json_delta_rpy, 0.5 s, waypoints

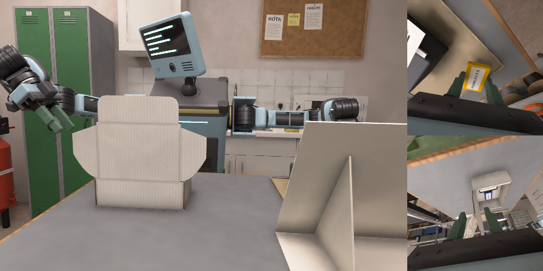R 627 -272 213, 2 65 -76, -100 2 -1, 41. L 404 575 60, 18 10 -98, -50 87 -1, 44. Base. Camera 1279 123 300, -99 -5 -15, -5 100 2

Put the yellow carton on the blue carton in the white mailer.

{"right": {"position": {"x": 0.0, "y": -0.3, "z": -0.1}}, "left": {"position": {"x": 19.2, "y": -77.2, "z": 59.4}, "rotation": {"roll": 0.4, "pitch": 0.2, "yaw": -4.0}, "grip": 0.31}, "base": {"forward": 0.0, "left": -0.1, "turn_left": 0.0}}
